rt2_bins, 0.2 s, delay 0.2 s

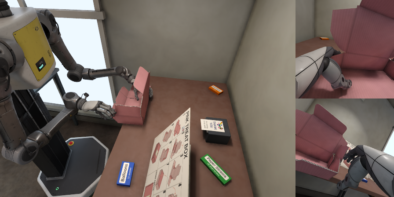R 380 -75 856, 66 -23 -72, 62 -37 69, 77, tips 11 5 134, 25 98 135, 7 97 135, -11 98 131. L 584 121 807, 8 -78 -63, -98 5 -18, 70, tips 13 -14 134, 24 -101 135, 7 -99 135, -12 -95 131. Base. Camera 553 -761 1551, 5 76 -65, 100 -8 -1

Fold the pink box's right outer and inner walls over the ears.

0 130 136 128 129 131 100 67 128 128 128 128 128 128 128 128 128 128 128 128 128 128 128 128 128 128 58 128 128 128 128 128 128 128 128 128 128 128 128 128 128 128
